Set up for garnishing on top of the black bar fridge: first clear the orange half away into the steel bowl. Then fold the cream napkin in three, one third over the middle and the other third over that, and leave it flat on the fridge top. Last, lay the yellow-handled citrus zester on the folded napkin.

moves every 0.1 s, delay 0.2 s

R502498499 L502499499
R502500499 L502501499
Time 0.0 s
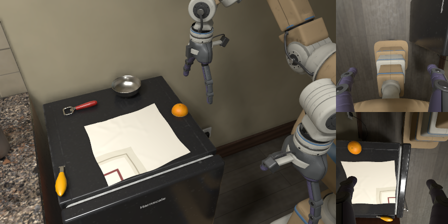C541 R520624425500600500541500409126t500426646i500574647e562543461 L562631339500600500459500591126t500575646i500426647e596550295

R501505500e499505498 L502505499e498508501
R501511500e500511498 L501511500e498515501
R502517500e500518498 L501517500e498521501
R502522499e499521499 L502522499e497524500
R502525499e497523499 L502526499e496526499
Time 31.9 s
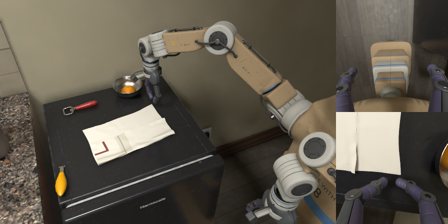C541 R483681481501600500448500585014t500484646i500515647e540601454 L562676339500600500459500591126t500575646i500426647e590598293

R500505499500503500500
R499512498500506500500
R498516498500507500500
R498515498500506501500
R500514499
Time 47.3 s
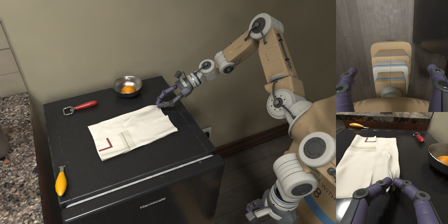C541 R491683476418547466461500592000t500492648i500509648e585609488 L562676339500600500459500591126t500575646i500426647e590598293

R509492484502498496500
R506495491
R503497496500499499500
hold
hold
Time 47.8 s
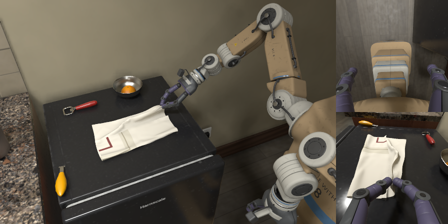C541 R495678467423554465458500591000t500493648i500509648e588599482 L562676339500600500459500591126t500575646i500426647e590598293

hold
hold
R505499492501499498500
R508502484502498496500
R512507477503498494500
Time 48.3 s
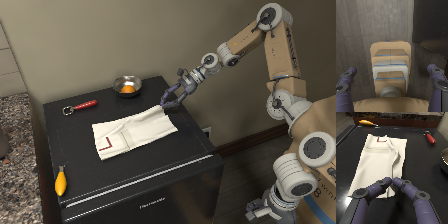C541 R495678467424554464457500590000t500493648i500509648e588599482 L562676339500600500459500591126t500575646i500426647e590598293

R513512474504497493500
R513515477503497494500
R510516482502498496500
R508512486501499498500
R508508488
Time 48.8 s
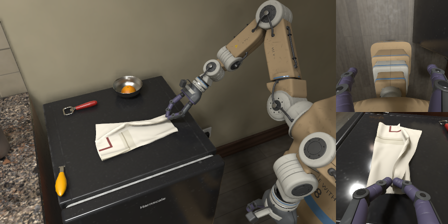C541 R501684456431563464454500589000t500493648i500509648e585595478 L562676339500600500459500591126t500575646i500426647e590598293

R504503495t500502497i500496497
R500500503t500494498i500504498
Rt500489499i500510499
R500498502t500489500i500511500
hold
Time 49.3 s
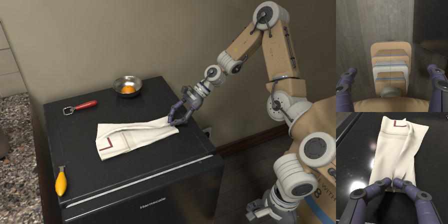C541 R502688454432564464453500588004t500490646i500510646e583596479 L562676339500600500459500591126t500575646i500426647e590598293

Ri500503500
R501499498
R504500493501501498500
R508500486501502497500
R511499481502505494500
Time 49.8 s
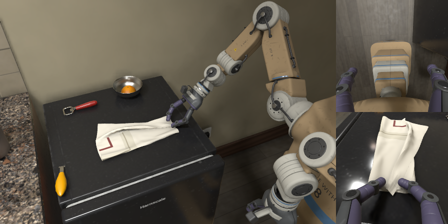C541 R502688453433564464453500588022t500480646i500519646e583596479 L562676339500600500459500591126t500575646i500426647e590598293

R511497479503506493500t500501500i500499500
R510490479504506493500t500504499i500494499e500482482
R505483483503504495500t500506498i500491497e508486487
R493477494500501501500t500506498i500492497e513498500
R479476505496498507500t500499501i500502501
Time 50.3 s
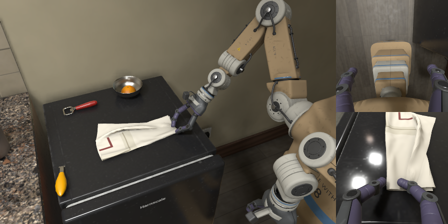C541 R506686444437573473461500592017t500483646i500516646e582590473 L562676339500600500459500591126t500575646i500426647e590598293

R465481516493495513500
R456488521491493517500
R452492523491493519500
R452493523491494519500
R450495518492496517500
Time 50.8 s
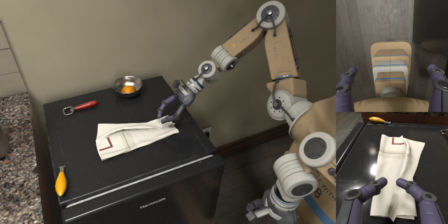C541 R491677449428558462455502589016t500483646i500516646e585597480 L562676339500600500459500591126t500575646i500426647e590598293

R449499512494500514500
R449503503497509508500
R449506495500518502500
R453507491501521499500
R457507490501520498500
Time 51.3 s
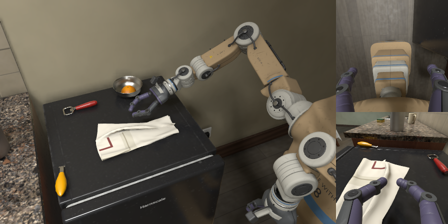C541 R464677456417537459456501590016t500483646i500516646e572620490 L561676339500600500459500591126t500575646i500426647e590598292

R464507493501517498500
R471505494502515498500
R479504494501512498500
R484502495501509499500e481532490
R492500497e488517492
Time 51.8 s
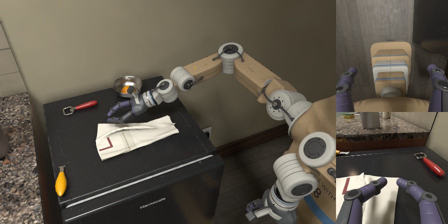C541 R443682452410540486485501599016t500483646i500516646e558639488 L562676339500600500459500591126t500575646i500426647e590598293

Re494506496
hold
hold
R498504499500502500500
R493510498e490507494
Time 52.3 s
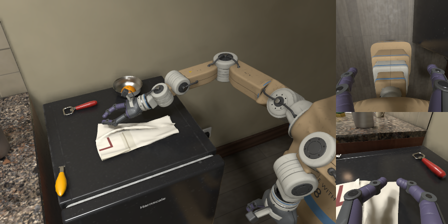C541 R440682451409541491490500600016t500483646i500516646e553646485 L562676339500600500459500591126t500575646i500426647e590598292

R492514497500503500500e488506492
R493511498e489505492
R497512498e492505494
R500510499e496503497
R501505500
